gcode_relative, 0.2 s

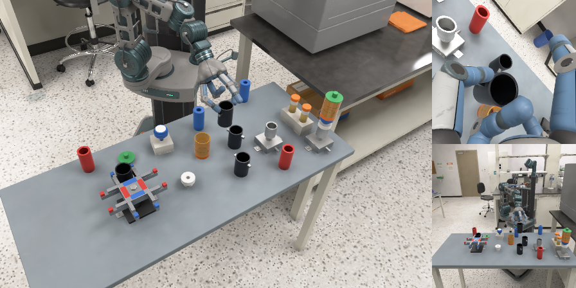R 415 374 217, 49 55 -67, 74 -67 0, 47, tips 0 -33 157, 93 0 158, 0 33 157, 24 0 99. Base. Camera 1386 514 1055, -68 -11 -73, -21 98 4

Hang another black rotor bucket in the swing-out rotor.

G91 G1 X41.9 Y-18.4 Z0.7 A0.2 B-0.4 C-2.9 S32.0
